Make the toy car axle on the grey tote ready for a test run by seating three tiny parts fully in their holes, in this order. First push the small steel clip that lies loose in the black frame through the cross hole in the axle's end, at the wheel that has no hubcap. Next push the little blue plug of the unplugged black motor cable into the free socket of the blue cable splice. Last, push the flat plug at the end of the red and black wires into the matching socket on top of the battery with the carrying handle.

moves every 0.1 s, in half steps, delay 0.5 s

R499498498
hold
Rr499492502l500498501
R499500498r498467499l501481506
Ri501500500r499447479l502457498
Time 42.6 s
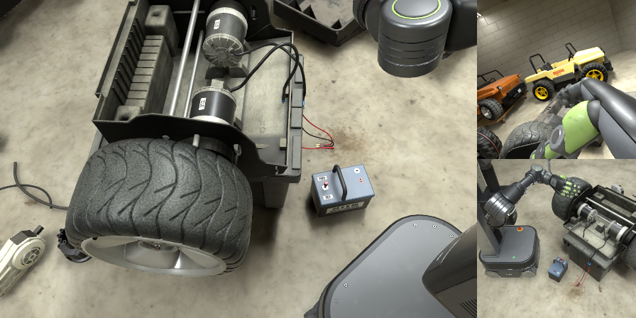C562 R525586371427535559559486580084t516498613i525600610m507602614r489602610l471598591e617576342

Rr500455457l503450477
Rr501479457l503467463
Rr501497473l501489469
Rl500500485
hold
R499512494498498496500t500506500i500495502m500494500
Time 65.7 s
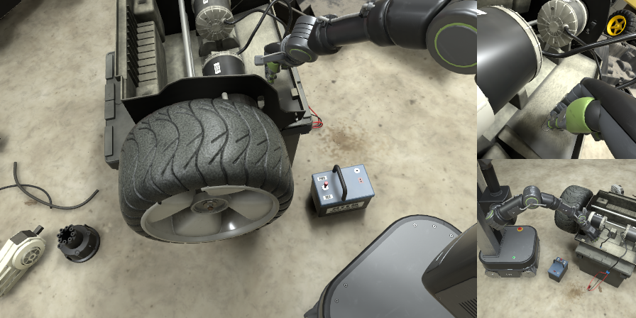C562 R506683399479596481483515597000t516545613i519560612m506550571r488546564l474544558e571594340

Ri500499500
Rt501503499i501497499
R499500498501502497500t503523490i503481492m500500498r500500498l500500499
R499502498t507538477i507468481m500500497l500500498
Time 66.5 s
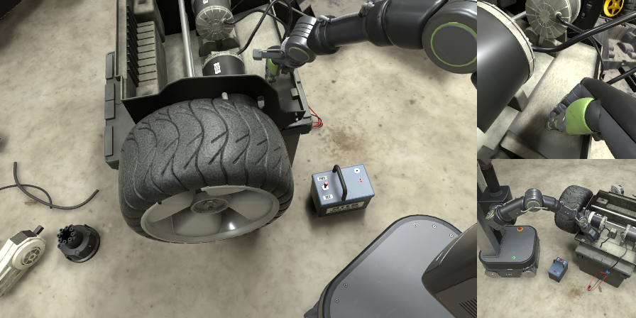C562 R506685399474594478489520597000t516544613i520558611m506550571r488546564l474544558e571595341

R501504497t504498501i501505502m500500498r500500498l500500498
R502502499i502504502m500500498r500500498l500500498
R500504500m500499498r500500498
R500506500r500501499l499501500
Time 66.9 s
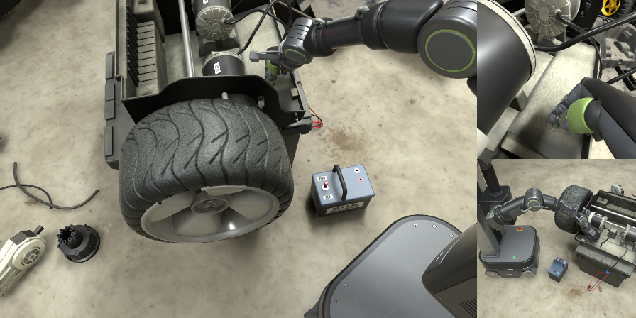C562 R506686399477595479492519598000t511551610i521550609m506551568r488546561l475544556e569596339

R499498498t503507497i501495498m500499500
Rt506524486i505481489
Rt509537472i507470477m500499499
Rt510536471i509472476m500500498r500500498l500500499
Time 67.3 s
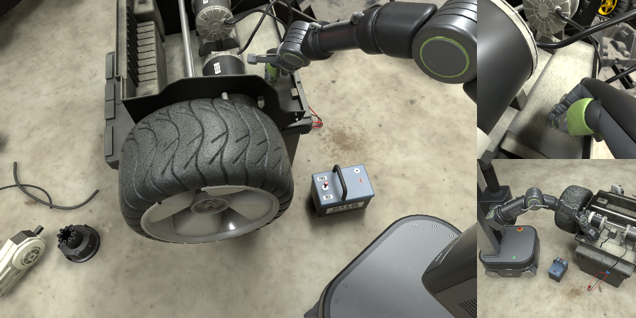C562 R506687399478596481494518598000t512549611i523554610m506551566r488546559l475544553e568597338

Rt508521486i507488492l500500498
Rt509520485i505498499m501498501
Rt507517488i502507506m501499500r500501498l500500498
Rt506514489m500501499r500500498
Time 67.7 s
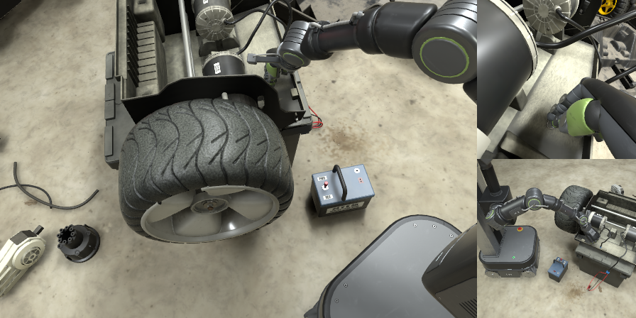C562 R506687399478596481494519598000t510552609i522549608m506551565r488547558l474545553e568597338

Rt503505496i501507505m500501499r500500498l500500498
R499488498t501496502i503514510m500501498r500501498
R497478499t499488506i502520512m500501498r500501498
R497478499t499482508i503523511m500500499l500501499
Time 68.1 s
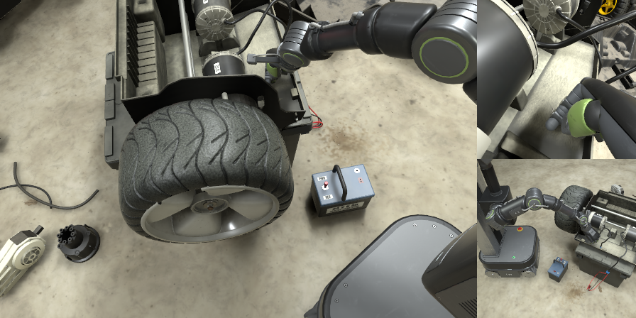C562 R506687399478596481494518598000t511560604i525532597m506554563r488547556l474545552e568597338

Rm500498500r500500502l500501501
Rt500491503i500507502m500497501r500499504l501500503
Rt502503499i500498499m500497501
Rt503508498i499495498r499500501
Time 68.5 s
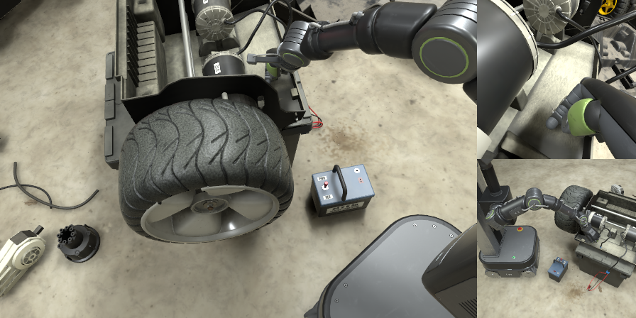C562 R506686399478596481494518598000t512562602i522538603m506555563r488548554l474545550e568596338

Rt504508498
Rt502500501i499502501m500499502r500500502l500499501
Rt502492503i498509503m500499505r500499503l501498503
Rt501489503i497512503m500499506r500499506l500499505
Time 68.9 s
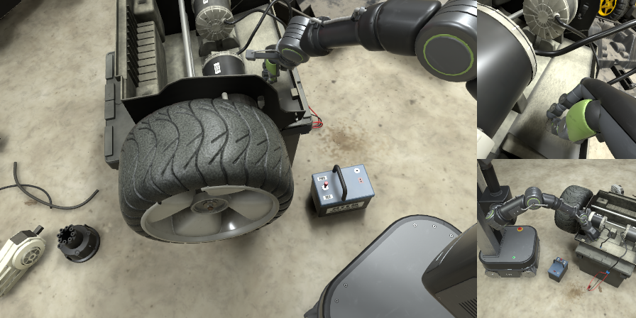C562 R505684399478596481494518598000t511546610i525555611m506553564r488548556l474545551e568595338

hold
Rt501495501i498505501r500499504
Rt501498501r500500502
Ri499501500r500500501l500500501
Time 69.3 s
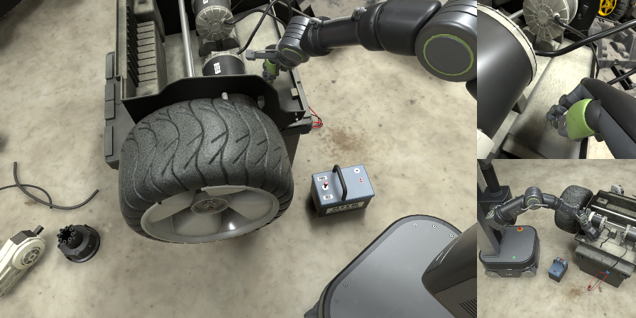C562 R505684399478596481494518598000t512549609i525552610m506551564r488548557l474545552e568595338

Rt501500501i499500500
Rt501501500i499500500
hold
Rt501501500i499500500
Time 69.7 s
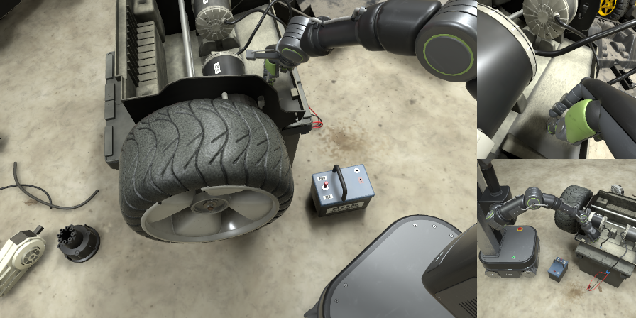C562 R505684399478596481494518598001t514539612i522562612m506550570r488546563l474544557e568595338

Rt501501501i499499500
hold
Rt501501500
hold
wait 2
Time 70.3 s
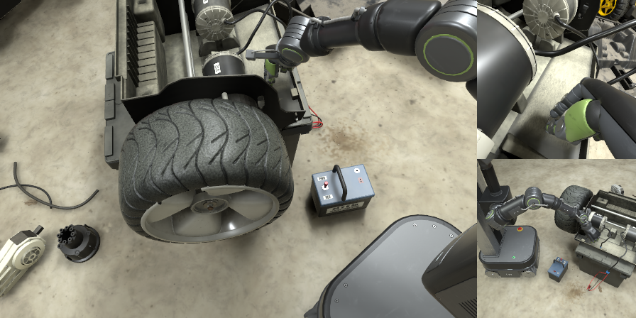C562 R505684399478596481494518598000t515539613i520561612m506550570r488546564l474544558e568595338

R500502500501494502500
R501504502504490503500
R501506502504488503500
R499504503504488503500
R500504500502488504500
R500504500501490502500
hold
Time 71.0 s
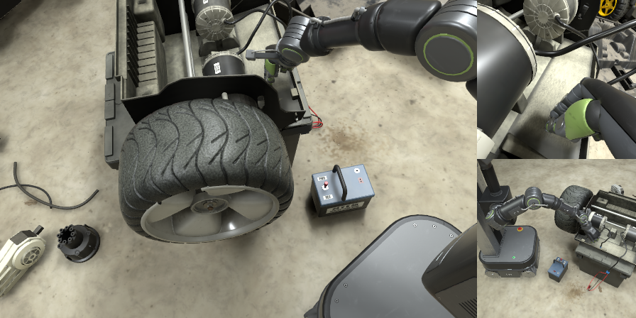C562 R505684399478596481492518598000t516540613i520561612m506550570r488546564l474544558e569595339

R500500500
R502502499
hold
R502502499
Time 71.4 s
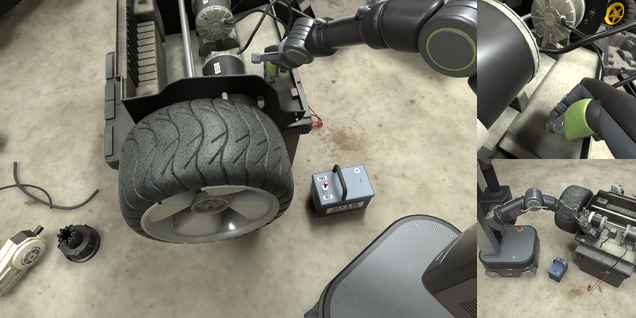C562 R505686400478595481484516597000t516540613i520561612m506550570r488546564l474544558e570596341

hold
R500502500
R500502500
R502502499
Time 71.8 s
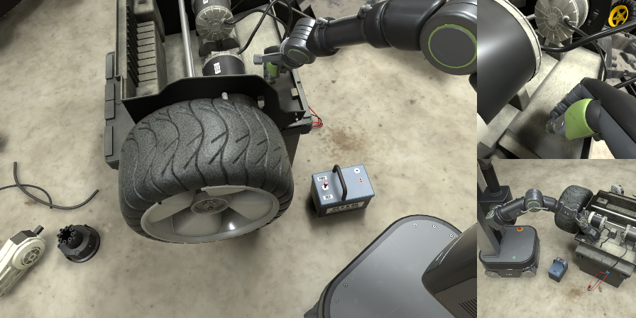C562 R505686400478596480482516597000t516540613i520561612m506550570r488546564l474544558e570596341

hold
R502502499
hold
R500498500
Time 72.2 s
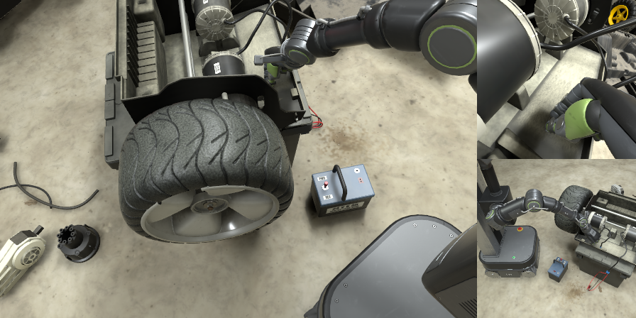C562 R505687400478596480482516597000t516540613i520561612m506550570r488546564l474544558e570597341

R499498498
hold
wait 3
R500500500496498500500
R500502500493498499500t499500500
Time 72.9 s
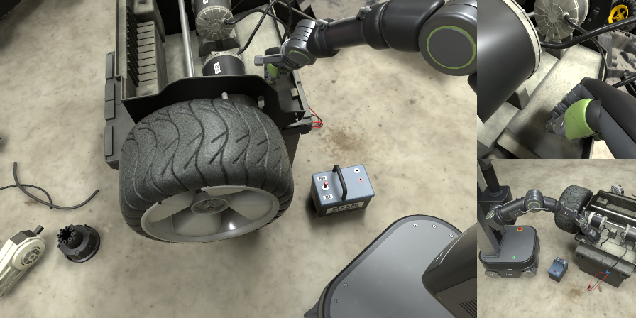C562 R506687400478596480482516597000t516540613i520561612m506550570r488546564l474544558e570597341

R500502500493500499500
hold
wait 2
R502502499499496498500i500501500
R502502499500490496500i499502500
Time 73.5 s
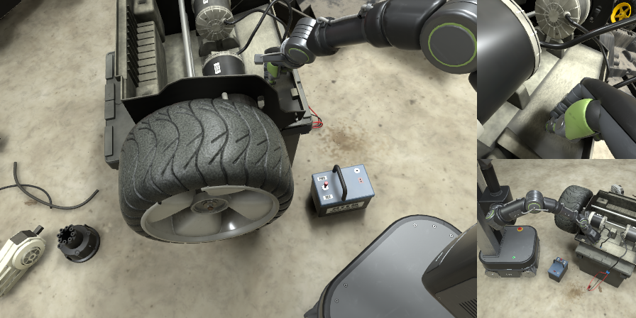C562 R505687400478595477482519596000t516540613i520560612m506550570r488546564l474544558e572598343

R500502500500480491500
R498502501501472488500t501503499i499500500
R498504501500466487500t501508497i500496499m501499498r500500498l500500498
R500504500500464487500i501496499m501500497
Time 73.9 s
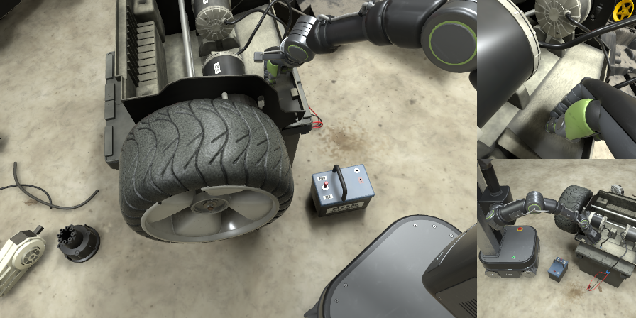C562 R506687400479595476481520596000t516540613i520560612m506550570r488546564l474544558e572598344

R500504500501464488500t501507498r500500498
R501502502501464488500m500500497r500500498l500500498
R499502503503462487500r500500498
R501502502504462489500i500499500m500500497r500500498l501500498
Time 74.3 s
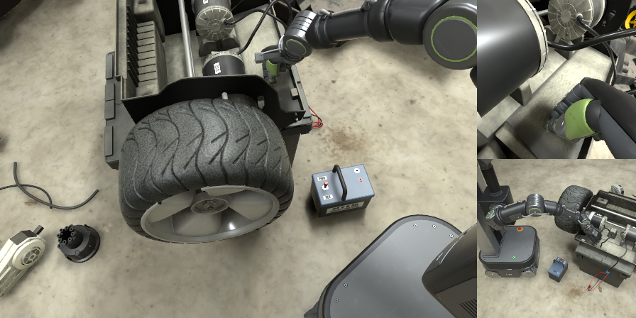C562 R506687401490596474467521592000t516541613i520560612m506550570r488546563l474544558e574601347

R500504500504462489500r500500498
R502504499504464489500i500498500m500500498r500500498l500500498
R502504499504464491500t500502500i500499500r500500498
R504504498504462491500t500501500i499500500r500501499l500501499
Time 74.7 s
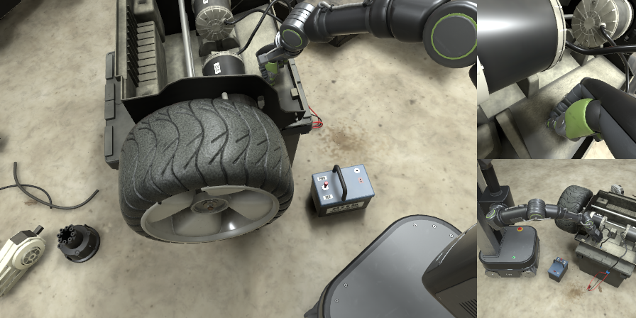C562 R506687401504596474447524581000t517544612i520557611m507550566r488546560l474544555e576605350

R504504498506462490500t500500499i499501500m500500501l500501501
R503504496507462492500t500499500i500502500m500500502r500500501
R503502496508462494500m500500503r500500502l500500502
R503502496506462495500m500500503r500499502
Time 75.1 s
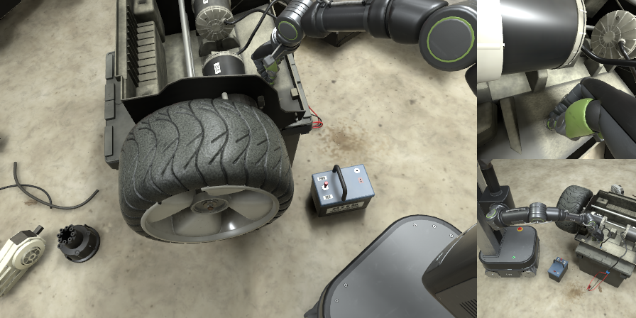C562 R506687401516596479430526566000t517544612i520556611m507550564r488546558l474544553e576609351

R504502496506462495500i499503501r500500502l500499502
R504502496506464495500t500498500i499505501m500500504r500499504l500499503
R505502497507462496500i499506501l500500503
R505504497508462498500i499505501l500500502
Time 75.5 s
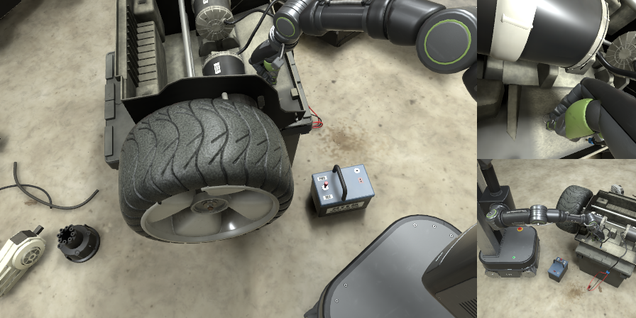C562 R506687401525596489416527548000t516542613i520556611m507550565r488547559l474545554e576612352

R507502496508462498500i499506501
R507502496508464498500
R507502496506466499500i499505501
R505502497506472499500
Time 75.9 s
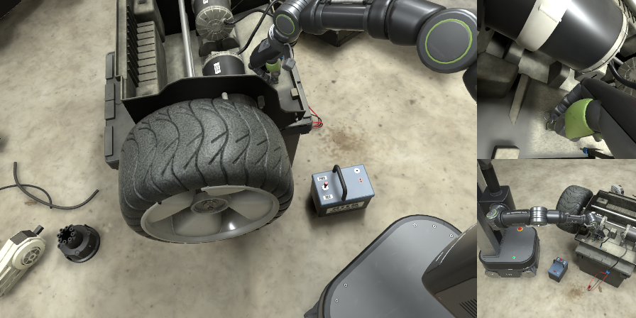C562 R507687401529596499409528529000t516542613i520558611m507550569r488546562l474544556e576613352

R505504497504482498500t500500501
R504504498502490499500
Ri500501500
Ri500499500
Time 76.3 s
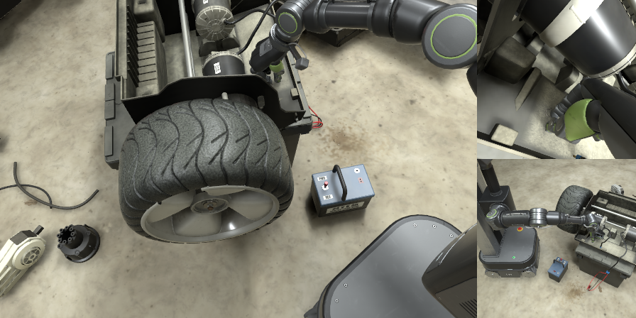C562 R508687401528595513404527505000t516540613i519561612m507550570r488546563l474544558e578613354

hold
R500496500500500500500
R500478500i500498500
R502462499
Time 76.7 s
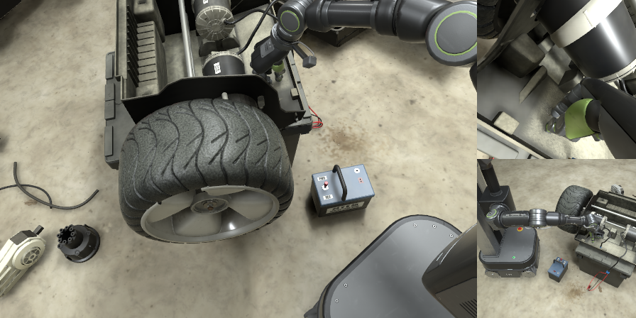C562 R508686401526595517404527497001t516540614i519564612m507550570r488546563l474544558e579612354

R501466497i500498500
R501482497499500498500
R499496498
hold
hold
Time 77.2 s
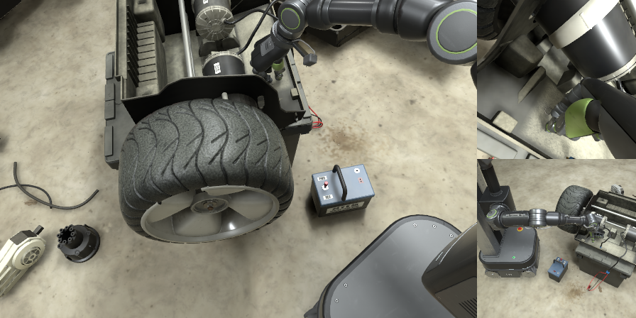C562 R508683402526595517404527497000t516540614i519562612m507550570r488546563l474544558e580611354

R491506496493506508500
R482516491486510516500
R477520489480512519500
R477518489482510518500
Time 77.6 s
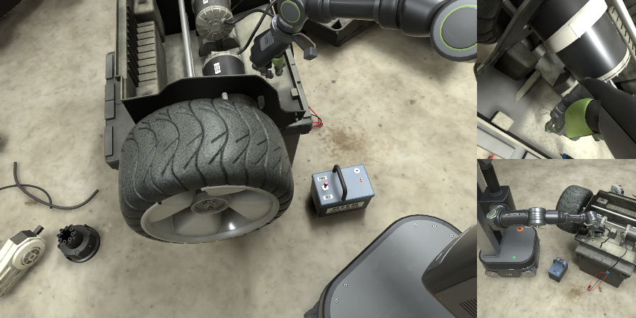C562 R508681401527595516404528497000t516540614i520560612m507550570r488546563l474544558e580610354

R485510492488508513500
hold
hold
hold
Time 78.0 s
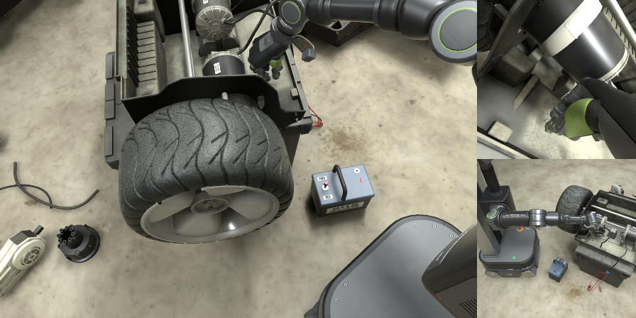C562 R505684400519598507402520500000t516540614i520560612m507550570r488546563l474544558e580614355

hold
hold
R501500497
hold
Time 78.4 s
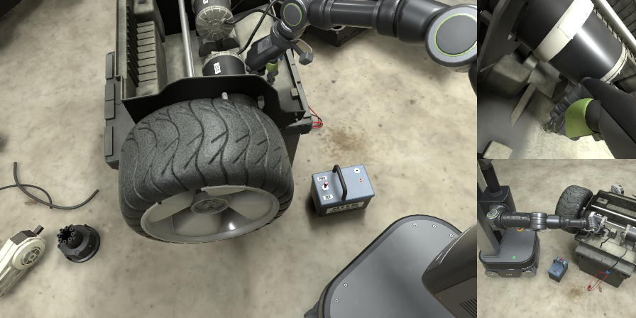C562 R503685399514599501401514502000t516540614i520560612m507550570r488546563l474544558e580616356

R500502500
R500502500
R501502497500498500500
R501502497
hold
R500502500
hold
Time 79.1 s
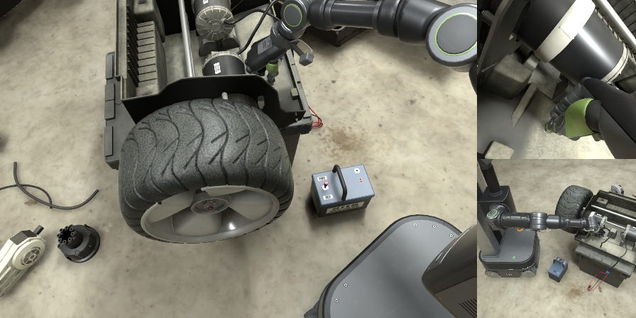C562 R503686399514599501401514502000t516540614i520560612m507550570r488546563l474544558e580616356

R502504499
Rt500500499
R499498498
R499498498t500500499
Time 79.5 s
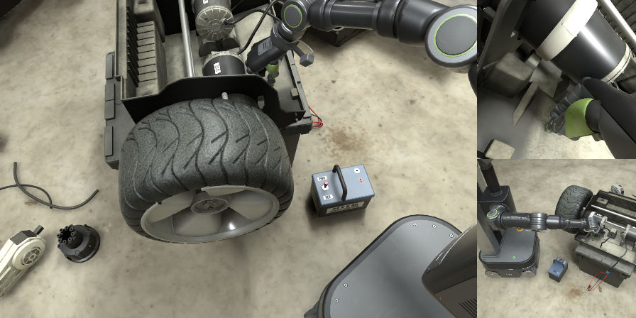C562 R503687399514599501401514501000t516540614i520560612m507550570r488546563l474544558e580616356

hold
hold
hold
hold
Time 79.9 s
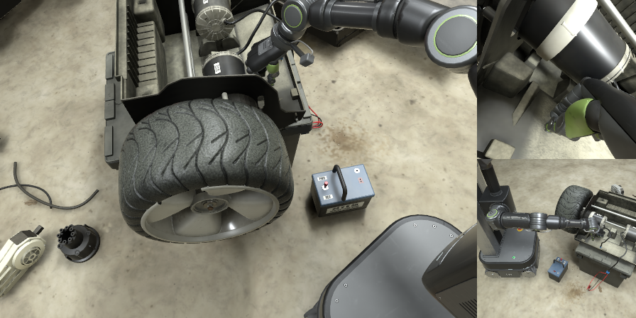C562 R503687399514599501401514501000t516540613i520560612m507550570r488546563l474544558e580617356

hold
R502500499
Rt500500501
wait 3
R503500501
R504500504
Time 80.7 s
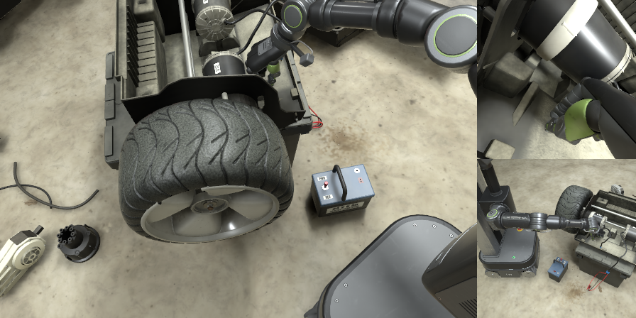C562 R503687399514599501401514501000t516540613i520560612m507550570r488546563l474544558e580616356

R508498507
R509498509
R510496511
R509496513
R507498514
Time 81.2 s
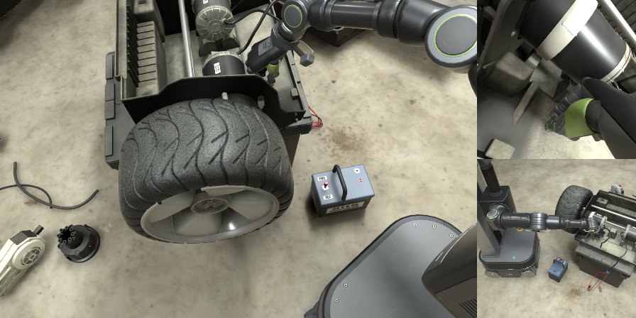C562 R504687399514599501401514501000t517541613i520560612m507550570r488546563l474544558e580616356

R504498512
R504498512
R504496512
R505498506
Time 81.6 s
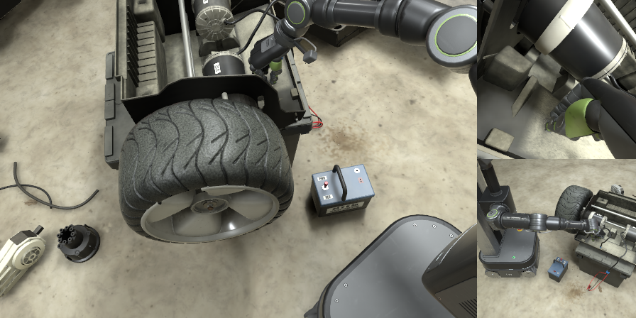C562 R506687402514599501401514501000t516541614i520560612m507550570r488546563l474544558e581617356

R507496501
hold
hold
hold
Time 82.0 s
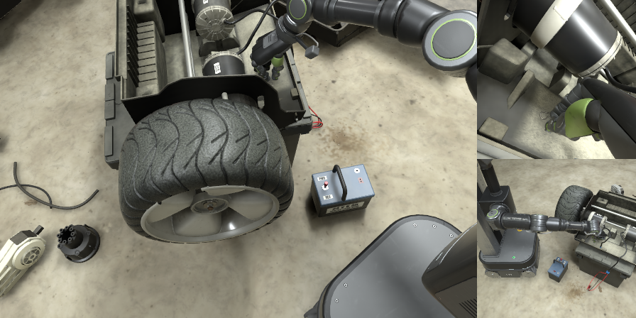C562 R507686404514599501401514502000t516541614i520560612m507550570r488546563l474544558e580620356

R495494494501506502500
R489490488502512504500
R483492480503518505500
R481498476503520505500
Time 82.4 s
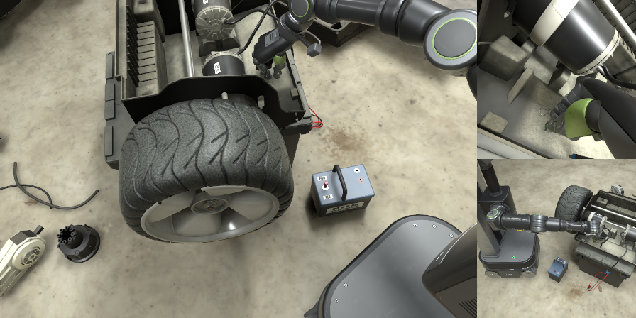C562 R507686405514599501401514501000t516541614i520560612m507550570r488546563l474544558e581619356

R488506481502514504500
R495510489501508502500
hold
R501502497
hold
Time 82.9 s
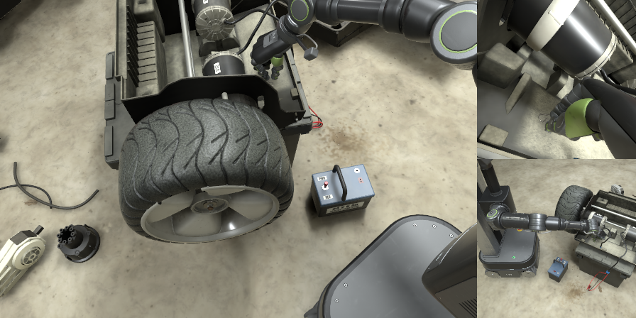C562 R505685402512599501401512510000t516541614i520560612m507550570r488546563l474544558e583613357

hold
hold
hold
hold
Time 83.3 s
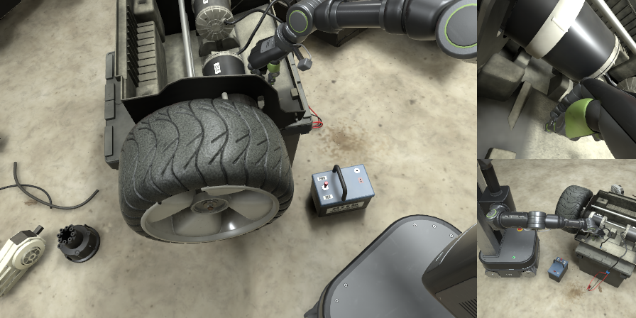C562 R504686400510599501402510516000t516540614i520560612m507550570r488546563l474544558e583612356

hold
Rt501499499
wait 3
R499502498t501501500
Rt501500500
Rt501501501
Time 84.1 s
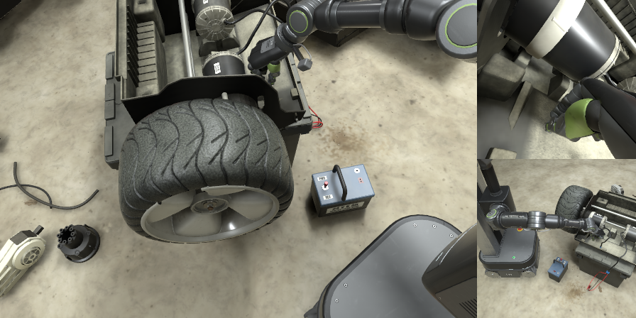C562 R504686400511599501402510516000t516540613i520560612m507550570r488546563l474544558e583612356

Rt501502500
R499496498t501502500
R499488498501502502500t501501500
R499478498503506505500
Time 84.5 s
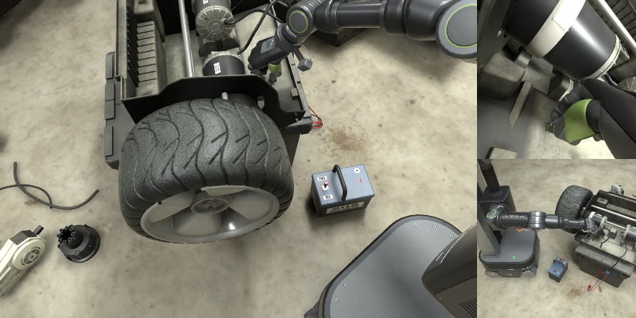C562 R504687400511599501402510516000t516540613i520560612m507550570r488546563l474544558e583612356

R504478500504512512500t500499500
R509486500503518519500t499499500
R511494499504522521500
R511494499504524521500
